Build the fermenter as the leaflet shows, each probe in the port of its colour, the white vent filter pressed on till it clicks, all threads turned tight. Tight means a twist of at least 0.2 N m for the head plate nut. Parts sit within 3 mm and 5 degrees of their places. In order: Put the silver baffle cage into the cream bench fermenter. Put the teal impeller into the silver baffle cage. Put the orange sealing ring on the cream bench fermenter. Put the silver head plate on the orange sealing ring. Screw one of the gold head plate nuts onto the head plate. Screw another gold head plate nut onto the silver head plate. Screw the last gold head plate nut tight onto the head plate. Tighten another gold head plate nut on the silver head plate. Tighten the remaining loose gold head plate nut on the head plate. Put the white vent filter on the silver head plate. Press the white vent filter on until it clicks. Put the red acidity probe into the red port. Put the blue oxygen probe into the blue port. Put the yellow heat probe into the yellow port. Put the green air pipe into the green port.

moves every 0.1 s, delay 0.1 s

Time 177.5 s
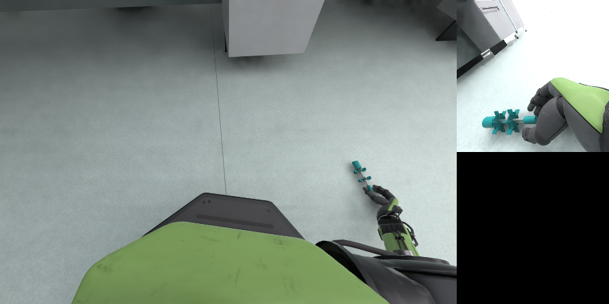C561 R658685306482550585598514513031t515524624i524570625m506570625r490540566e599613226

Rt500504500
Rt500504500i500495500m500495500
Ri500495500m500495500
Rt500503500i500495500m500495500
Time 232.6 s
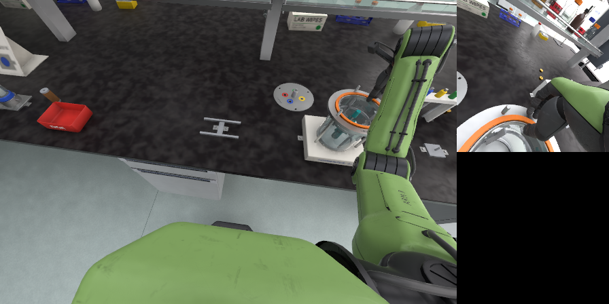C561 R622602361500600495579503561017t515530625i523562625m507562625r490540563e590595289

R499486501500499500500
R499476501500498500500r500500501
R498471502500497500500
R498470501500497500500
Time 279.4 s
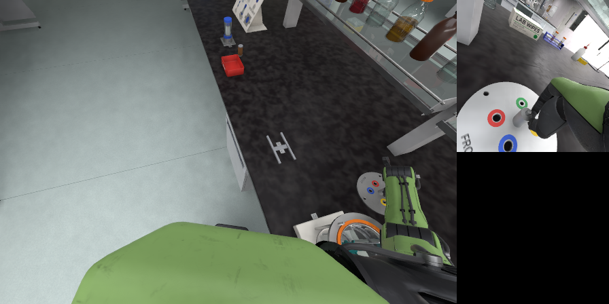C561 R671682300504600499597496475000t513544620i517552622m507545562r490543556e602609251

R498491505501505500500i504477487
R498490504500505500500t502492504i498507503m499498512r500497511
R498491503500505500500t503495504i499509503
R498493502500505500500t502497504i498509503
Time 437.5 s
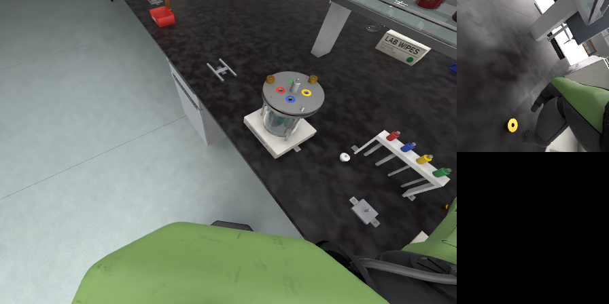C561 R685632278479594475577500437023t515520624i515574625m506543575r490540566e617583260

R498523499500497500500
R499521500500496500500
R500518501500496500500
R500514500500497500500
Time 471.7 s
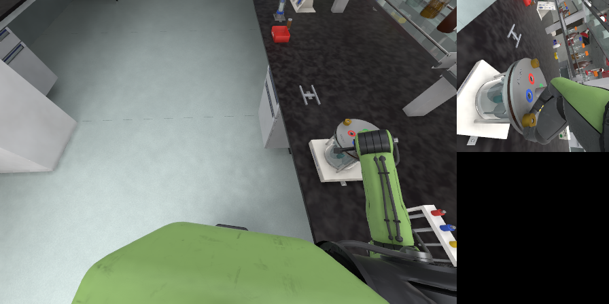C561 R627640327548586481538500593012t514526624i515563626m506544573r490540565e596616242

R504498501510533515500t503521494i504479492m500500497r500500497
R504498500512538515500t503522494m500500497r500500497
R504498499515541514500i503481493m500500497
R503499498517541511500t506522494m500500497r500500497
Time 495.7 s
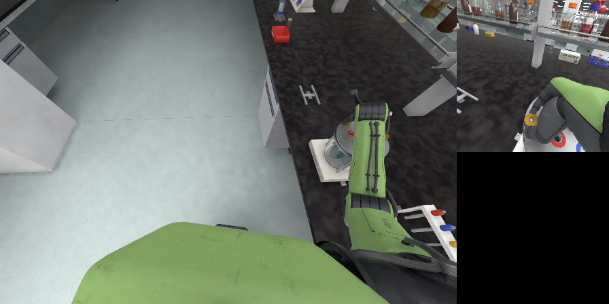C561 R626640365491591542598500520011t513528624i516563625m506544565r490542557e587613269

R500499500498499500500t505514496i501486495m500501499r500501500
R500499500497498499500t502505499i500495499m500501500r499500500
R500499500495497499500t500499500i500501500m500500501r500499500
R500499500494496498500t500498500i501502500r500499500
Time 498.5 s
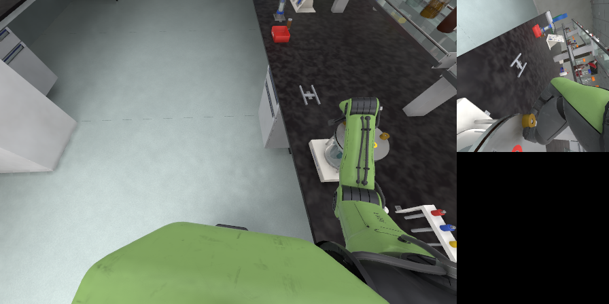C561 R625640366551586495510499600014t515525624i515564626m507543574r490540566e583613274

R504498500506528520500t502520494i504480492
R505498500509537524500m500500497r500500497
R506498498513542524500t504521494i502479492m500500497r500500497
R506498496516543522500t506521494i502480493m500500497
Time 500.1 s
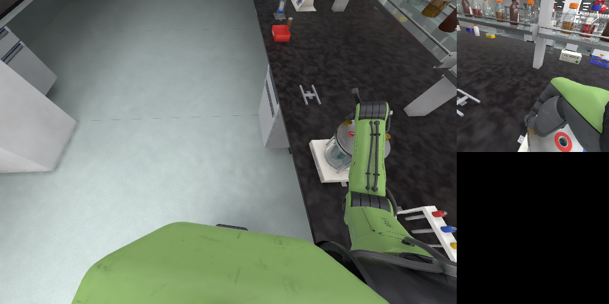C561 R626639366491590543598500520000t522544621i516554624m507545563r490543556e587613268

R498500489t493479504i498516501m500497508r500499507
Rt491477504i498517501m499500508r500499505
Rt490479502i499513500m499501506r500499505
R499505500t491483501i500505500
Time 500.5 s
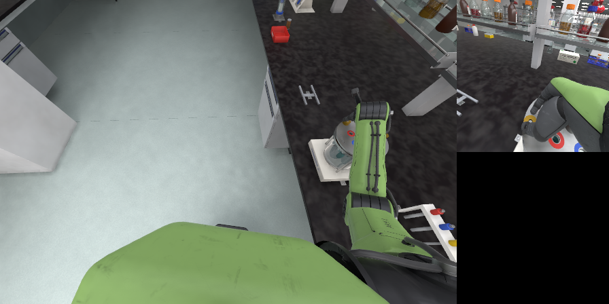C561 R627638365492590542598500520015t518526624i515570626m506543572r490541563e588613270

Rt497495500i500500499m500501502
R499499503t501502500i500498500
R499491499t502505500
R499484498500501500500t502505500
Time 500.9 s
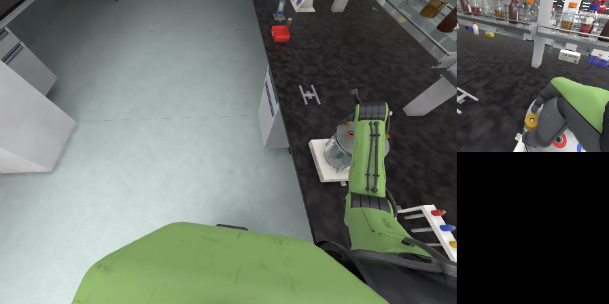C561 R626639365491591541598500520024t513519625i515572625m506544574r490540566e588613269

R500477499500502500500
R501475501500503500500t501501500
R501475500
R500479499500502500500
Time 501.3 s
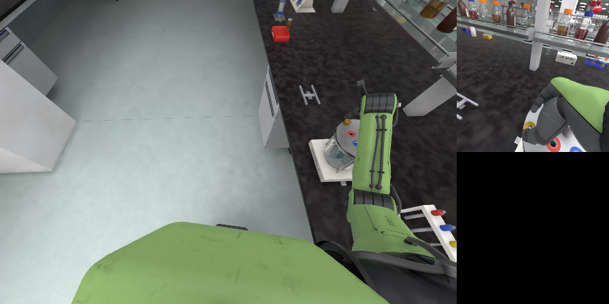C561 R626630365493590542599500517021t515522625i515572625m506544574r490540566e589611271

R500487499
hold
hold
hold
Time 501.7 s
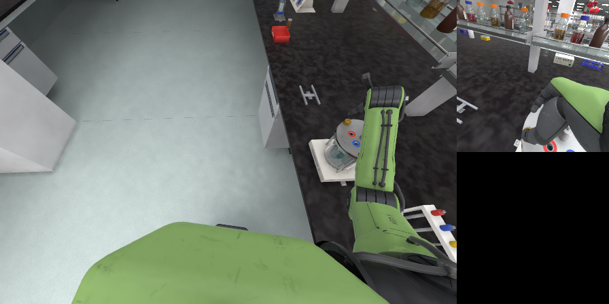C561 R627626365493590542599500516021t515522625i515572625m506544574r490540566e590610273

R499500500
hold
R501500500499499499500
R504500500497496497500
R508499499495493494500
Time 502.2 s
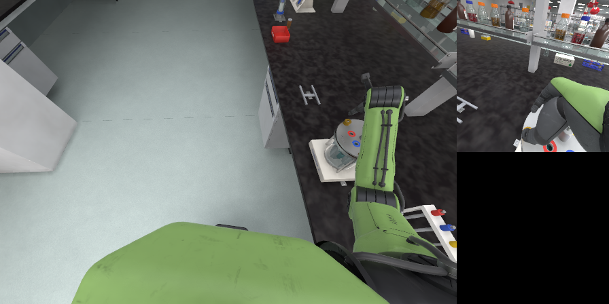C561 R627626365494591541599499517021t515522625i515572625m506544574r490540566e590610273

R511499498493491492500
R513499497491490491500
R515499496490489490500
R515499496490488490500
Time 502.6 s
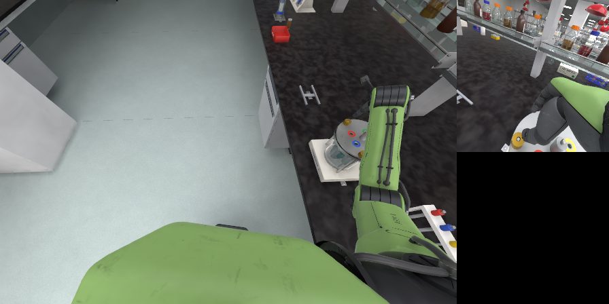C561 R632626364499595530595491530021t515522625i515572625m506544574r490540566e591608273

R515499496490488490500
R515499496490488490500
R515499495490488490500
R514500494489488490500
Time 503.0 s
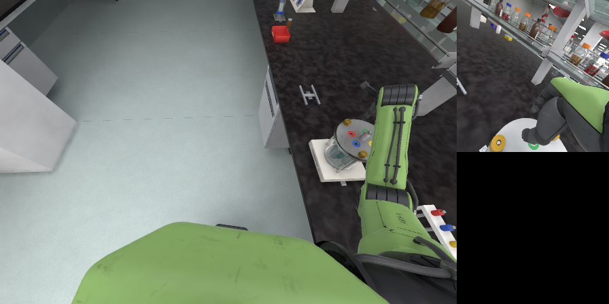C561 R638626361509598517586484548021t515522625i515572625m506544574r490540566e594606273

R514500494489489491500
R513500494489489491500
R513501493489489491500
R512502492489488491500
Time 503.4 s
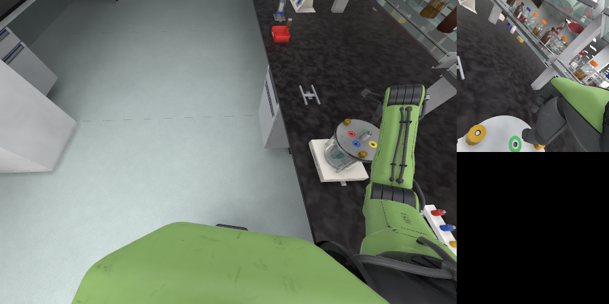C561 R644626358520598504575482564021t515522625i515572625m506544574r490540566e596604273

R511502491488488491500
R510503491488489491500
R509504491488489492500
R509505490488489492500
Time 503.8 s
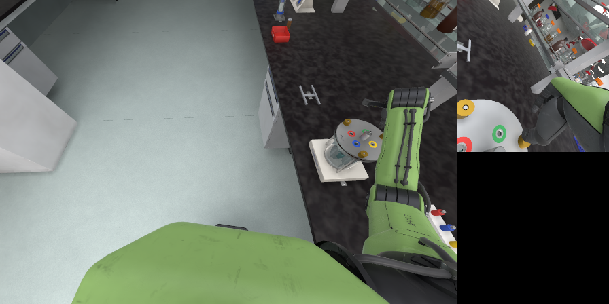C561 R649627354533594492561485578021t515522625i515572625m506544574r490540566e597604271

R509504490488489491500
R509504490488489492500
R508504490488489492500
R507504492489491493500
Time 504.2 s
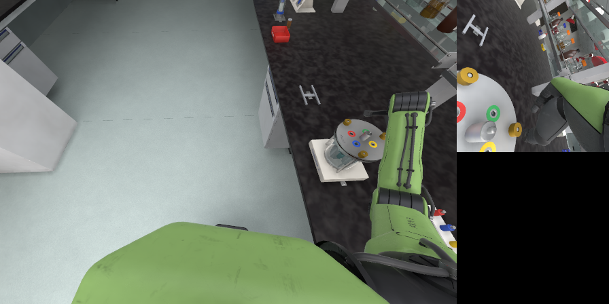C561 R654628350545587482547493588021t515522625i515572625m506544574r490540566e598604269

R505503494492493495500
R504502496495496497500
R502501497498498498500
hold
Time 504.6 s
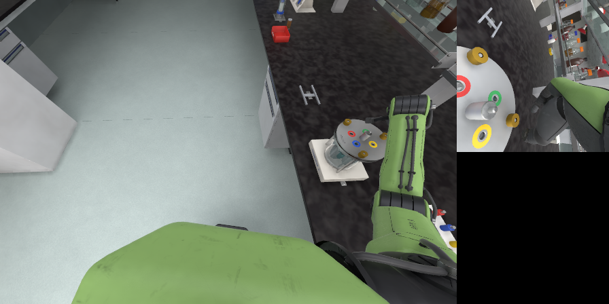C561 R656629348553582478538500592021t515522625i515572625m506544574r490540566e599604268

R499500500500500500500
hold
R499503501t500503500i500497500
R500510501500499500500t501508499i501493499m500500498r500500498
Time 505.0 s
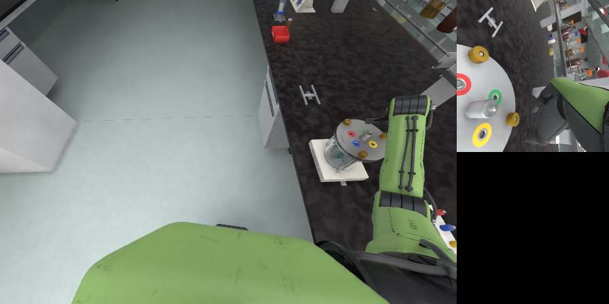C561 R656629347553582478538500592021t515522625i515572625m506544574r490540566e599604268

R500516500500498500500t500501500i500499500m500499500r500500501
R500519500500498500500t500498500m500500501r500500501
R499518501500498500500m500500501
R499516501500498500500
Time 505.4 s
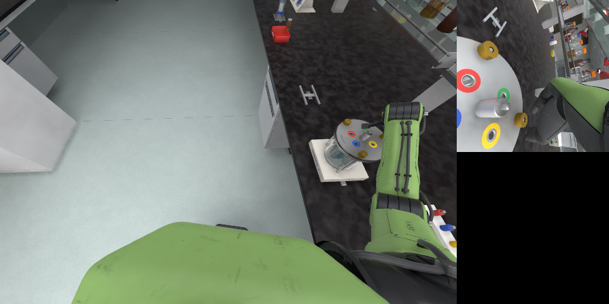C561 R656636348553582479536500593017t515524624i515570625m506543574r490540566e598605267

R499512500
R500506500500499500500
hold
hold
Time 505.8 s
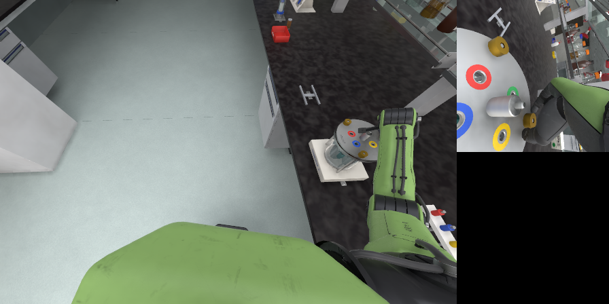C561 R656640348554582480534500594019t515523624i515570625m506544574r490540566e597607266

hold
R500499500500501501500t500506500i500496500
R500499500501502502500
R500500500501503502500t500506500i500495500
R500500500501503502500t499500500i500495500
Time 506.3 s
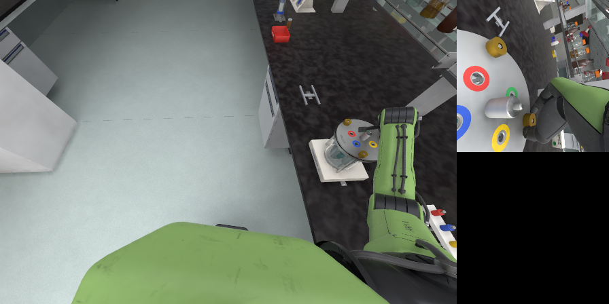C561 R656640348552583480536500593013t515527625i515567625m506544574r490540566e597606267

R500499500501503502500t500499500i500495500
R501499500501505503500t501507498i501494498r500500499
R502499500503511507500t501514496i501488496m500500497r500500497
R503499500506519511500t501513497i501490497
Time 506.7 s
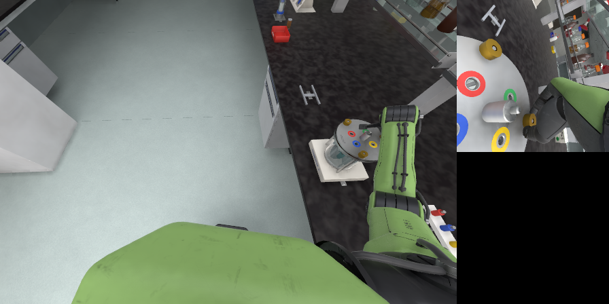C561 R656640348547585478542500591012t515528624i516565625m506544574r490540566e597606268

R503498500510527515500i501489497m500500497r500500497
R504498500513533516500m500500497r500500497
R504498499516535515500m500500497
R504498497517536513500t503509498i502491498m500500497r500500497
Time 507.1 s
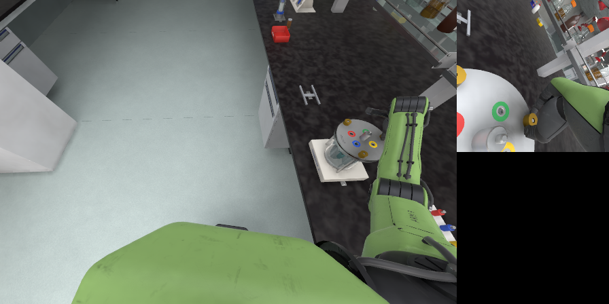C561 R657640348519596479574500568011t513529624i515565625m506544570r490540562e598601274

R503498496519536510500i501492498m500500497r500501497
R502499496520536508500m500500497
R501499495522535506500m500500497r500501497
R500500495525534504500
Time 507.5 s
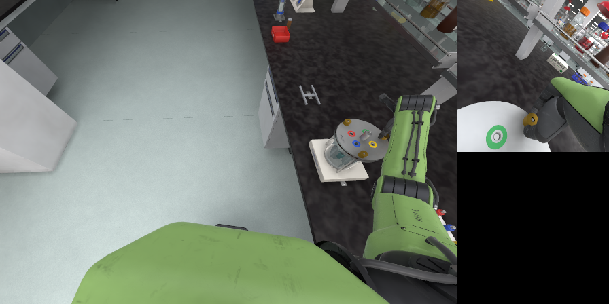C561 R657640348500600502597500523011t514529624i515565625m506544566r490541559e599599275

R498501494529531500500m500501497r500501498
R498501494530525499500
R498500495520515499500t502510497i502489497r500501499
R498500498509506500500t501511497i502488497r500501499
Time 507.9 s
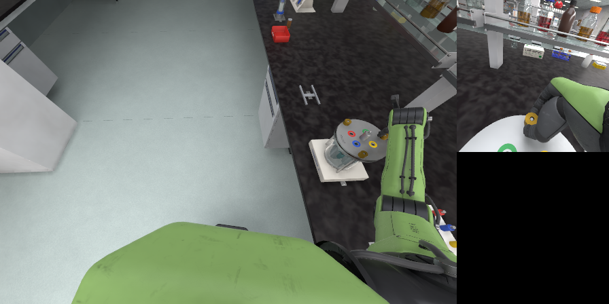C561 R657640347507592539599500484011t515529624i515566625m507545563r490542556e600605265

Rt501512497i502487496
Rt501513496i502485495
R499499500t501510498i501488497
R499499500498499500500t500503499i500496499
R500499501496498501500t500499500i500501500
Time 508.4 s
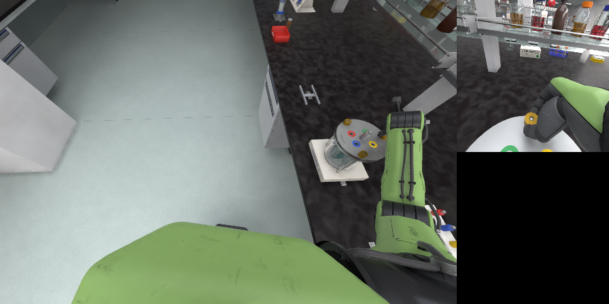C561 R657640347508590542598500481011t515529624i515566625m507545563r490543556e600606262

R500499501494497501500t500498500i500502500
R500499501493496501500t500497500i500504500
R500499502488492501500t500497500
R500499504482486501500t500496500m500500501r500500501
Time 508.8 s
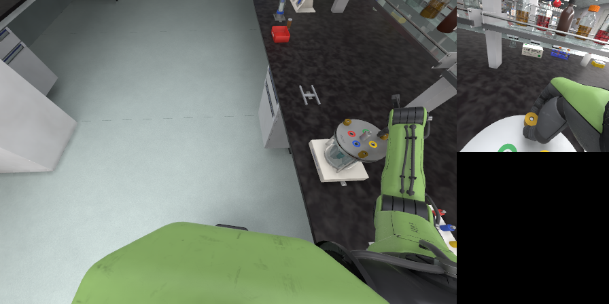C561 R657639347505594534599500486015t515527624i515569625m507545563r490543556e600605265

R500499505478477500500m500499505r500498505
R500499505476470498500m500500506r500497506
R500499504476466496500m500500506r500497507
R498499503478465493500t500499500m500500506r500499506
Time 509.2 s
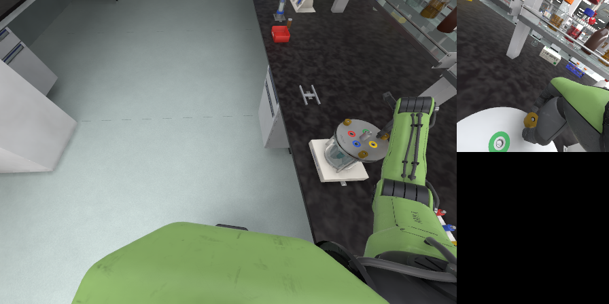C561 R657640348500600503598500521019t515524624i515570625m507544568r490541561e599600273

R497500502480464491500m500500502
R496501502482464488500m500500502
R496501502483464486500m500500502
R495502501484464484500
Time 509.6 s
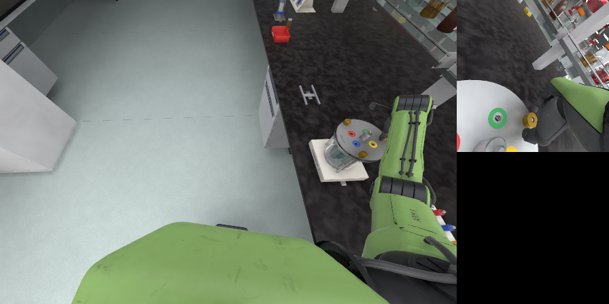C561 R656639348518596480575500566019t515523624i515571625m507544571r490540565e598600275

R495502500486465481500
R495502499489468481500m500500501
R497501499493479487500
hold
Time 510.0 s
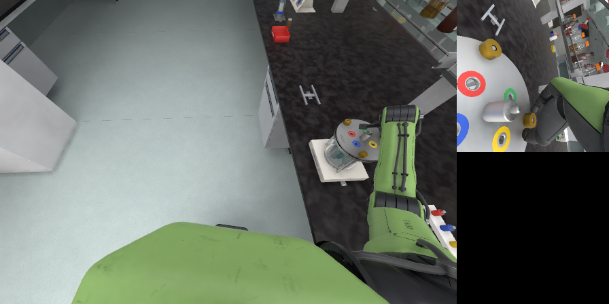C561 R656640348551583479537500593019t515523624i515571625m507544573r490540565e597606268

R500500501500499499500
hold
Rt500504500i500496500
R500500500500501501500i500495500
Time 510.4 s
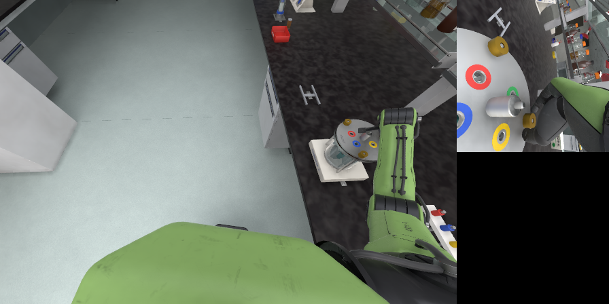C561 R656640348554582480534500594019t515523624i515571625m507544574r490540565e597607266

R500500500501502502500t500504500i500495500
R500500501501503502500t500504500i500495500
R500500501501503502500t500504500i500499500
R500499500501503502500t500502499i500496499
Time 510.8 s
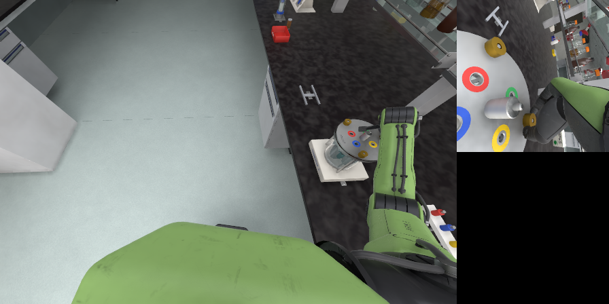C561 R656640348551583479537500593013t515527624i515566626m507544574r490540565e597606267

R500499500501505503500t501510497i501490497m500500498r500500499
R502499500504511507500t502517495i503482494m500500497r500500497
R503499501506519511500t502518494i503480493
R504498500510527515500t502518495m500500497r500500497
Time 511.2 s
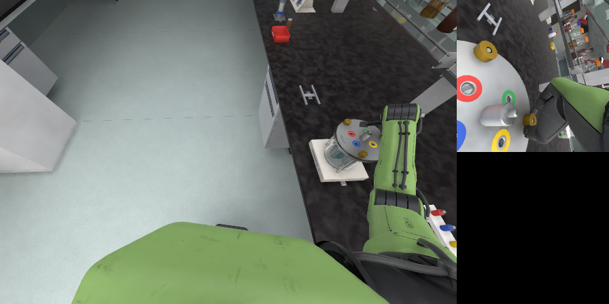C561 R656640348543588477548500588011t515528624i515564625m507544572r490540564e597605269

R504498499513533516500m500500497r500500497
R504498498516535515500m500500497
R504498497517536513500m500500497r500501497
R503498496519536511500
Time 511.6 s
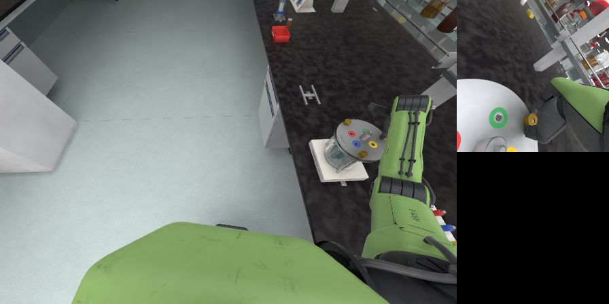C561 R657640348513598483581500558010t514529624i515564625m507544568r490540560e598600275

R502499495520536508500m500500497r500501497
R501499494522535506500
R500500494525534504500m500500497r500501498
R498501494529531501500
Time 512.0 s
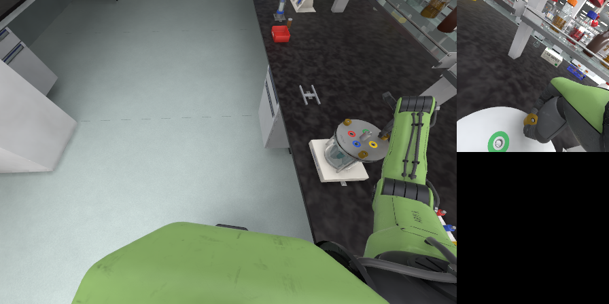C561 R657639348499599510599500511010t515529624i515564625m507544565r490541557e599600274

R497501493530525499500
R497500494520515498500m500501499r500501499
hold
R498499499501501500500
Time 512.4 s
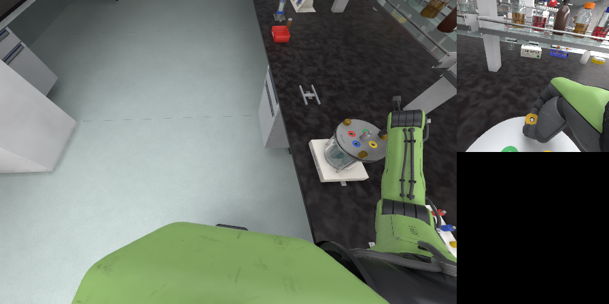C561 R657640347508591541598500482010t517529624i515564625m507545563r490543556e600606263

R498499499500500500500
hold
Rt499513496i502486496
R498499499498499500500t500505499i501495499
R498499499496498500500t500499500i500501500
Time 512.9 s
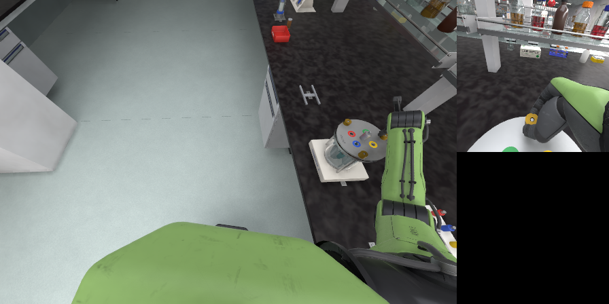C561 R657640347508591542598500481010t517529624i515564625m507545563r490543556e600606262

R498499500495497501500t500498500i500502500
R499499501493496501500t500497500i500503500
R500499503487491501500t500497500i500503500
R500499504482485501500
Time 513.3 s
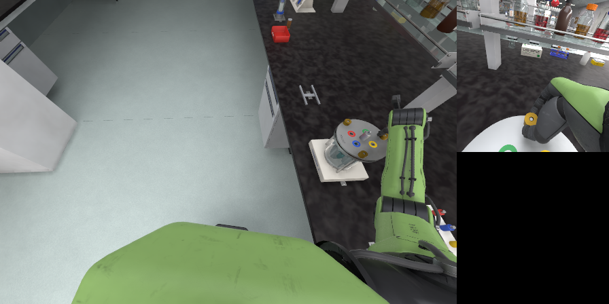C561 R657640347506593536599500484014t517527624i515567625m507545563r490543556e600605265

R500499505477477500500t499498500m500499503r500499502
R500499505476470498500t499498500i500501500m500499507r500499505
R499498504476466496500m499498507r500499505
R498499503478464493500t499499500i500501500m499499507r500499505
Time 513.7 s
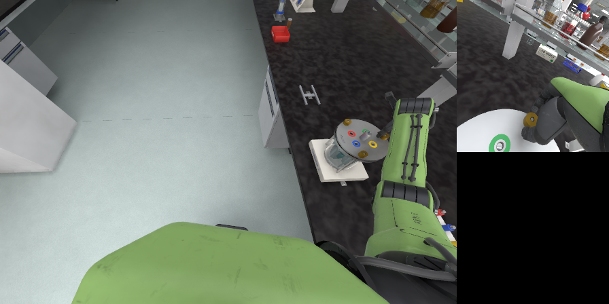C561 R657640347499600508599500514018t516524624i515570625m507544566r490542558e599600273

R497500503480464491500t499499500m500500502r500499505
R496501503482464489500m500500502r500499505
R496501502484464486500m500500502
R496502501485464483500m500500502
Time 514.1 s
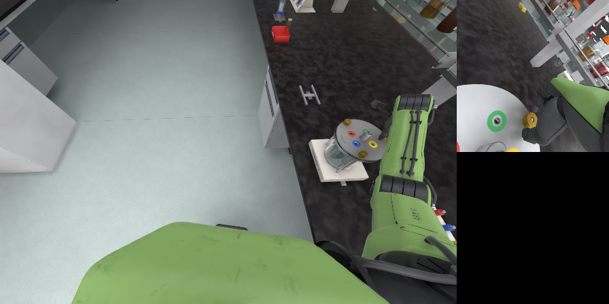C561 R657639348511598483583500556019t516523624i515571625m506543571r490541563e598599276

R495502499486465481500m500500502
R495502499488468481500m500501501
R496501500493479487500
hold
